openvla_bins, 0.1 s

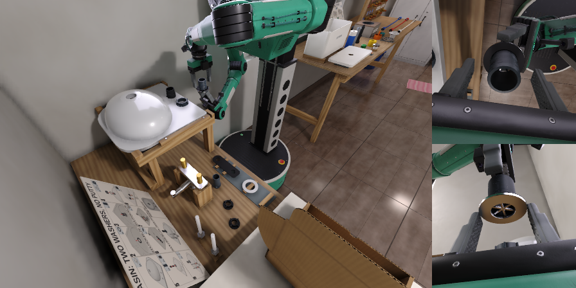R -67 -270 1020, -36 -42 -84, -68 -50 54, 62. L -69 -305 987, 5 71 70, 76 -48 43, 78. Base. Camera 751, -5 -71 -70

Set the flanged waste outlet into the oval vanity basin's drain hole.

128 128 128 128 128 128 115 122 121 117 128 128 128 180 128 128 128
